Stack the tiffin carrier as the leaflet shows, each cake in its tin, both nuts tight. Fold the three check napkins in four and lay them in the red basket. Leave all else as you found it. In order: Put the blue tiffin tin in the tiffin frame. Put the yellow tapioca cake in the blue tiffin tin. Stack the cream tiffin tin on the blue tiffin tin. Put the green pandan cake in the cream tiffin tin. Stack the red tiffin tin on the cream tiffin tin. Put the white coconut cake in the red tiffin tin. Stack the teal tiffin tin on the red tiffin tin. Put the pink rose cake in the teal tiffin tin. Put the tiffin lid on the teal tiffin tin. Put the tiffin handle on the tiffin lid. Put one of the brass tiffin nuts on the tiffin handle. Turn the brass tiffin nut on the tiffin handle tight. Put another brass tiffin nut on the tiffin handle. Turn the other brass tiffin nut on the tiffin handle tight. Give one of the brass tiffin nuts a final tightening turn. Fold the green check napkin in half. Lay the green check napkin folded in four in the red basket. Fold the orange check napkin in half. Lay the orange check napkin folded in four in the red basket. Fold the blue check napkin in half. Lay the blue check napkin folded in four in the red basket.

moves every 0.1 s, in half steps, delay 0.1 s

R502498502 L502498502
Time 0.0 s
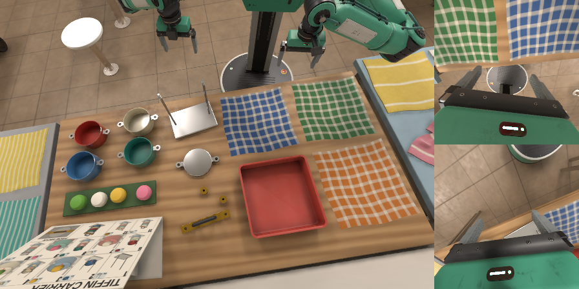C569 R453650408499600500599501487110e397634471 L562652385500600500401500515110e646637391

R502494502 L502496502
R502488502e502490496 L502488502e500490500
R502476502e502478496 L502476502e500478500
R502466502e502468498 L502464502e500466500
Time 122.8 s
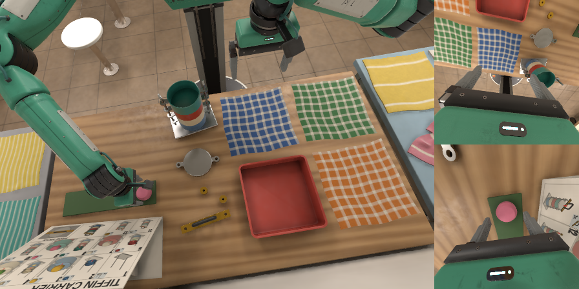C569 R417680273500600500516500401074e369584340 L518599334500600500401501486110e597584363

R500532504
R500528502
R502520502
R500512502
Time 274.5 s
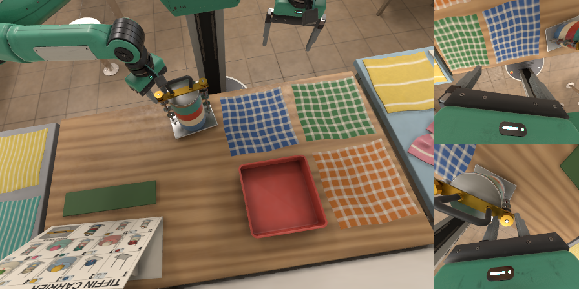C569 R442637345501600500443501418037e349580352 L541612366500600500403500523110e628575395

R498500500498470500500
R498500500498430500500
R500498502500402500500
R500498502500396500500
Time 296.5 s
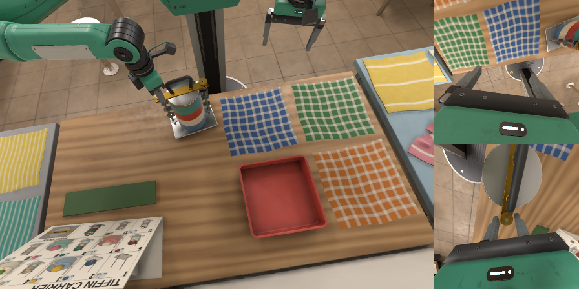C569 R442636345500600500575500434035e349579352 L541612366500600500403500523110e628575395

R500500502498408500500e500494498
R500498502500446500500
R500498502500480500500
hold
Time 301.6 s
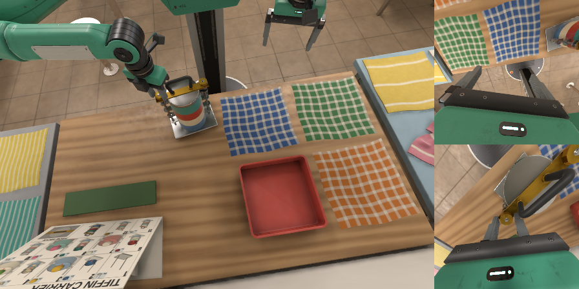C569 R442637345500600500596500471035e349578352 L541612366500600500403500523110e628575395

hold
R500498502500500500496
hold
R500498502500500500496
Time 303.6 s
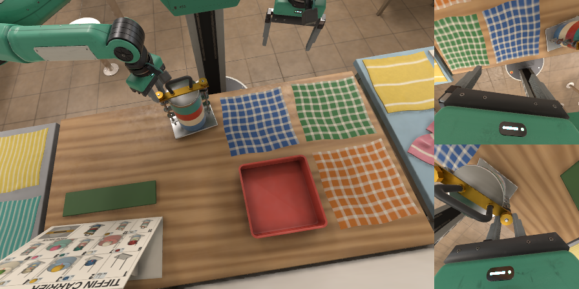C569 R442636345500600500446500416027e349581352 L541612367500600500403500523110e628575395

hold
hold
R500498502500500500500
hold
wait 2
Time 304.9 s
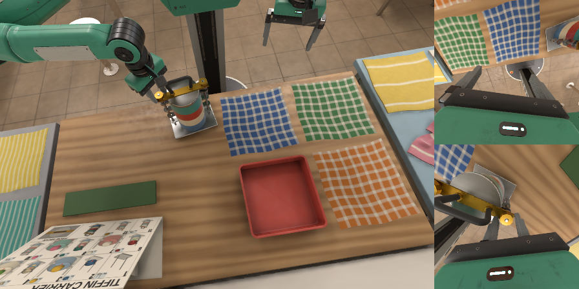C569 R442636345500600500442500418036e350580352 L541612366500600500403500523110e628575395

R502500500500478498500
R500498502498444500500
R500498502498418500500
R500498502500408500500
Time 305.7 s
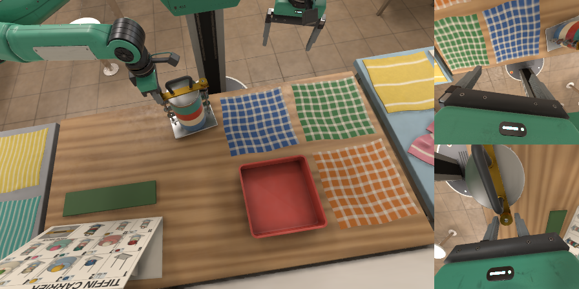C569 R442636345500600500539500408036e350579352 L541612366500600500403500523110e628575395

R498500502498408500500
R498498502498406500500
R500498502500426500500
R500498502500462500500
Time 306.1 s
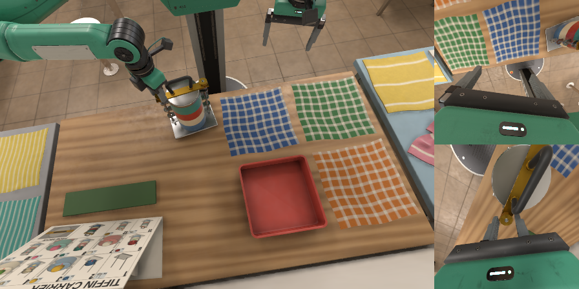C569 R442637345500600500585500448036e349578352 L541612366500600500403500523110e628575395

hold
hold
R500498502500500500496
hold
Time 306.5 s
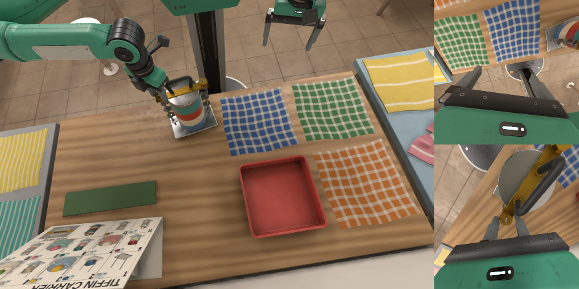C569 R442637345500600500588500452031e350578352 L541612366500600500403500523110e628575395

R500500502500500500496
hold
R500500502500502500496
hold
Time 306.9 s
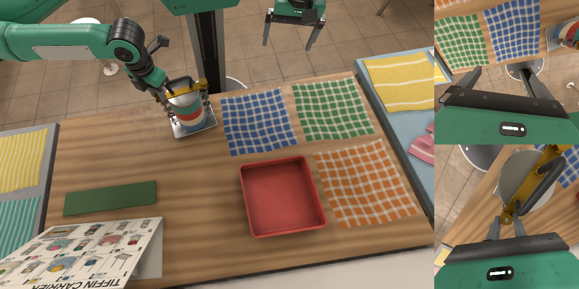C569 R442637345500600500588500452027e350579352 L541612366500600500403500523110e628575395

R500498502500500500496
hold
R500498502500500500505
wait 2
R500498502500512500500
R500498502500526500500
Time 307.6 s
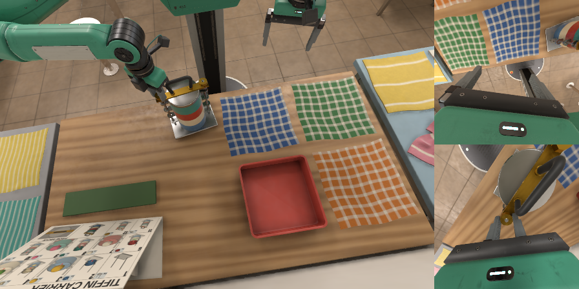C569 R442637345500600500586500449027e350579352 L541612366500600500403500523110e628575395

R500498502500532500500
R500498502500532500500
R500498502500534500500e504496498
R500498502500534500500
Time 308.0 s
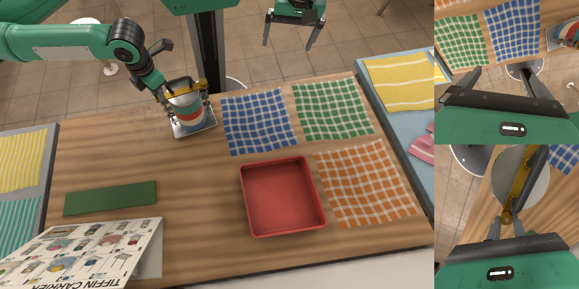C569 R442637345500600500572500430026e349579352 L541612366500600500403500523110e628575395

R502498502500534500500
R502498502500532500500
R502498502500532500500
R502498502500534500500
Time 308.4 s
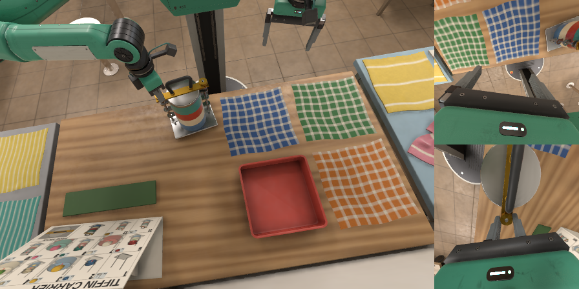C569 R442637345500600500553500415026e349579352 L541612366500600500403500523110e628575395

R502498502500534500500
R502498502500532500500
R502498502500532500500
R502498502500534500500
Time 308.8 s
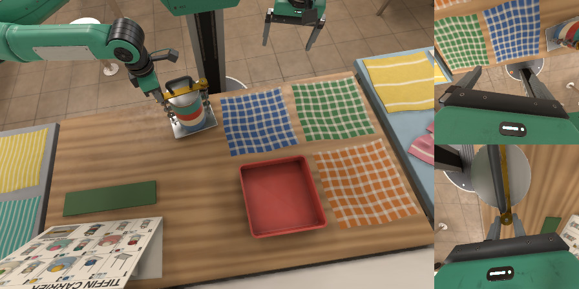C569 R442637345500600500532500405026e349580352 L541612366500600500403500523110e628575395

R502498500500534500500e500494498
R502498500500532500500
R502498500500532500500
R502498500500534500500
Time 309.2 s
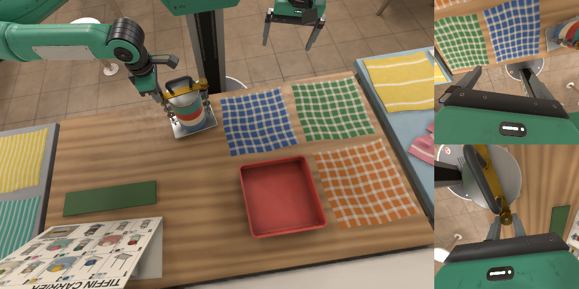C569 R442637345500600500509500400026e349579352 L541612367500600500403500523110e628575395

R502498500500534500500
R502498500500534500500
R502498500500532500500
R502498500500532500500
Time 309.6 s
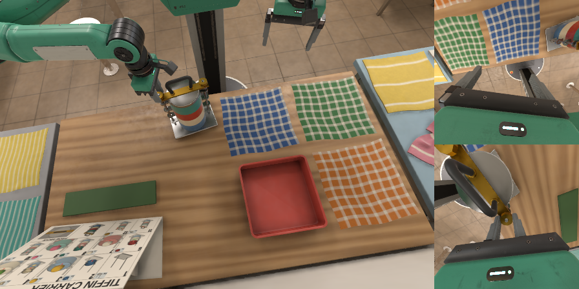C569 R442637345500600500484500401026e349580352 L541612367500600500403500523110e628575395

R502498500500534500500
R502498500500534500500
R502498500500532500500
R502498500500534500500
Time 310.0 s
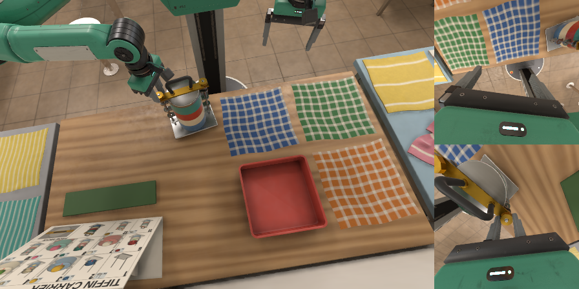C569 R442637345500600500459500409026e350581352 L541612367500600500403500523110e628575395

R502498500500534500500
R502498500500532500500
R502498500500520500500
hold
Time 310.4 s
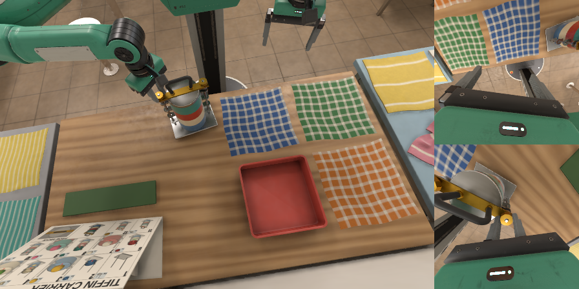C569 R442637345500600500443500418026e350581352 L541612367500600500403500523110e628575395

hold
R500498502
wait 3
R500498502500500500515
R500498502500500500509
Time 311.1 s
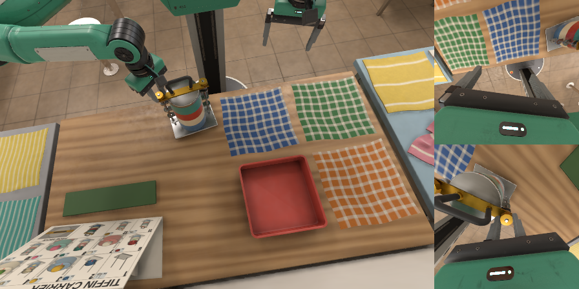C569 R442637345500600500443500418028e350581352 L541612366500600500403500523110e628575395

hold
hold
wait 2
R500498502500498500500
R500498502500468498500
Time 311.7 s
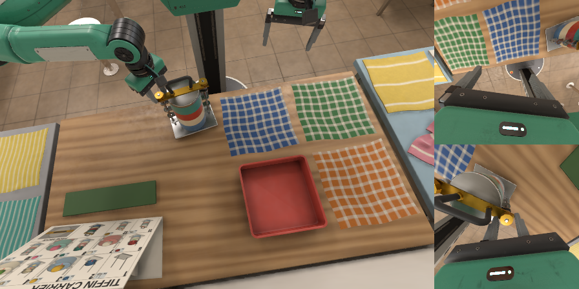C569 R442637345500600500444500417035e350581352 L541612366500600500403500523110e628575395

R500498502500432498500
R500500502498410500500
R500500502498402500500
R500498502500402500500e504490496
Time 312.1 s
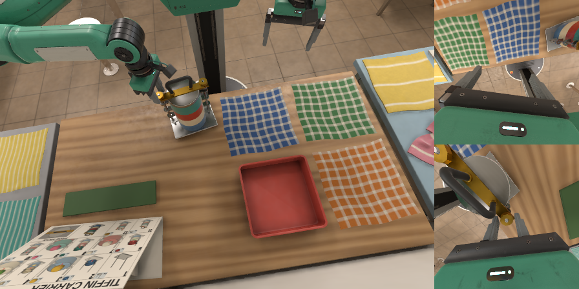C569 R442637345500600500497500400035e350581353 L541612366500600500403500523110e628575395

R500498502500404500500
R500498502500404500500
R500498504500406498500
R498498502500436498500
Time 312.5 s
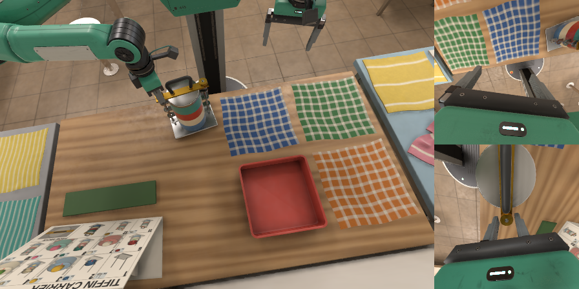C569 R442637345500600500562500421035e350580352 L541612366500600500403500523110e628575395

R498498502500472500500
hold
hold
R500500502500500500465
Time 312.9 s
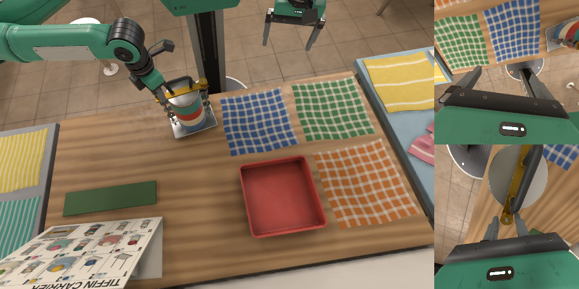C569 R442637345500600500571500430035e349580352 L541612366500600500403500523110e628575395

hold
R500498504
hold
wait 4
R500498502500514500500
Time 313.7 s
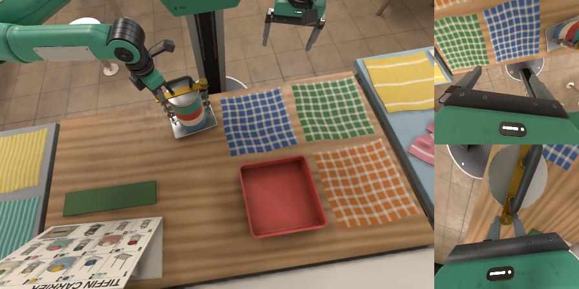C569 R442637345500600500571500430027e350580352 L541612366500600500403500523110e628575395

R500498502500526500500
R500498502500532500500e504496498
R500498502500534500500
R500498502500534500500
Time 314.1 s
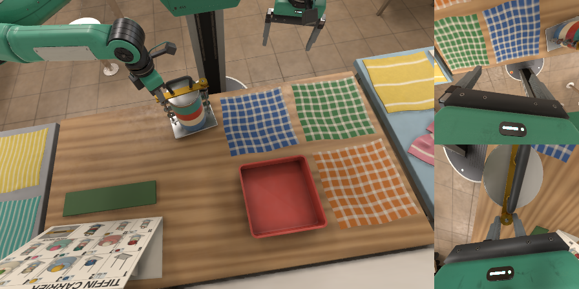C569 R442637345500600500558500418027e350579352 L541612366500600500403500523110e628575395

R500498502500532500500
R500498502500532500500
R500498502500532500500
R500498502500534500500
